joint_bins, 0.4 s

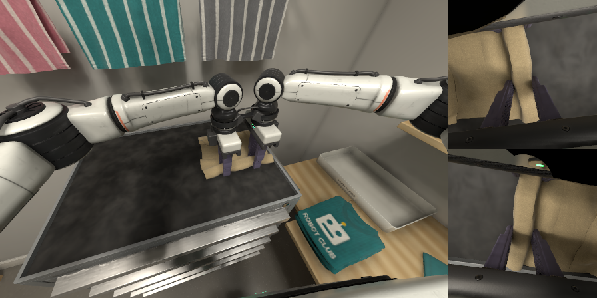R joints 96 37 -97 98 94 -87 -38, 473 -162 975, 0 0 -100, 99 15 0, 34. L joints 90 2 -88 77 89 -92 -6, 457 -56 975, 0 0 -100, -99 -14 0, 34. Torso joints 401. Base. Head -8 45. Camera 150 -11 1372, 70 -10 -71, -14 -99 0

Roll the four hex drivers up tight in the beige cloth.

128 128 128 128 128 128 128 56 128 128 128 128 128 128 128 57 128 128 128 128 128 128
